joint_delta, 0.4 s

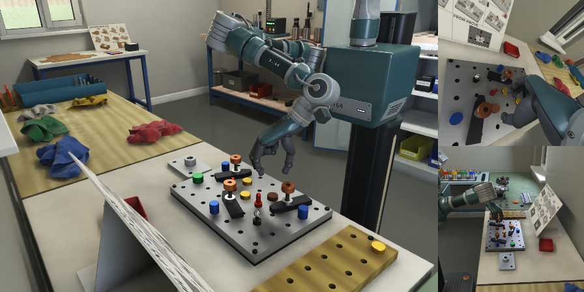R joints 112 11 -108 119 81 -99 144, 430 29 86, 1 0 -100, 76 -64 1, 44, tips 15 17 124, 24 76 125, 7 76 125, -10 40 66, -21 39 60. Torso joints 595. Base. Camera 965 539 484, -54 -74 -41, -80 60 -4

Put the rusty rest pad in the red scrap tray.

R442474460483453510551501t500500500m500500500l500500500 B500500500
